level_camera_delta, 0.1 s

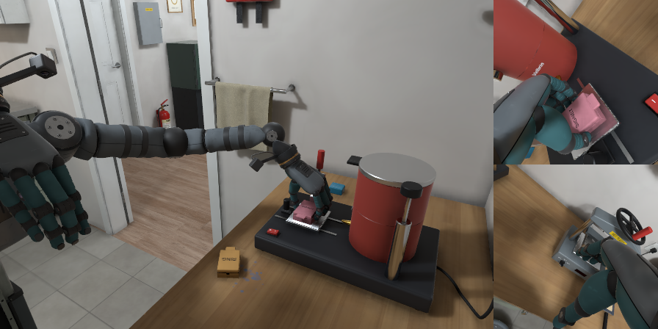R -256 232 348, 0 100 0, 86 0 -52, 96, tips 15 -12 123, 21 106 124, 4 106 125, -13 107 122, -28 104 102. L 153 475 714, 10 99 12, -78 0 63, 45, tips 15 -15 124, 21 -76 125, 4 -74 126, -13 -72 121, -28 -70 109. Camera 557, -1 43 90, 100 2 0

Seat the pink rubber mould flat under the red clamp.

R500500500500500500500 L501500500500500500487t500501500i500499500m500499500r500499500l500500500
